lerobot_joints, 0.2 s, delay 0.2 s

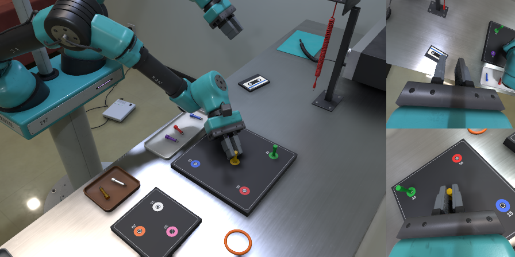R joints -20 65 84 -104 55 -51, 830 -9 896, 70 -43 -57, -52 -85 0, 11. L joints 12 17 124 -155 15 -45, 628 317 1057, 75 5 -66, 7 -100 1, 23. Camera 1122 -578 1543, -45 60 -66, 81 59 -2
{"right_j1.pos": -19.9, "right_j2.pos": 65.2, "right_j3.pos": 83.8, "right_j4.pos": -103.5, "right_j5.pos": 55.5, "right_j6.pos": -51.4, "right_grip.pos": 11, "left_j1.pos": 11.9, "left_j2.pos": 16.7, "left_j3.pos": 124.0, "left_j4.pos": -154.6, "left_j5.pos": 15.2, "left_j6.pos": -44.6, "left_grip.pos": 24}

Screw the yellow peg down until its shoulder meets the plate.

{"right_j1.pos": -22.3, "right_j2.pos": 69.9, "right_j3.pos": 74.3, "right_j4.pos": -90.8, "right_j5.pos": 65.3, "right_j6.pos": -53.4, "right_grip.pos": 24, "left_j1.pos": 11.9, "left_j2.pos": 16.7, "left_j3.pos": 124.0, "left_j4.pos": -154.7, "left_j5.pos": 15.2, "left_j6.pos": -44.6, "left_grip.pos": 24}
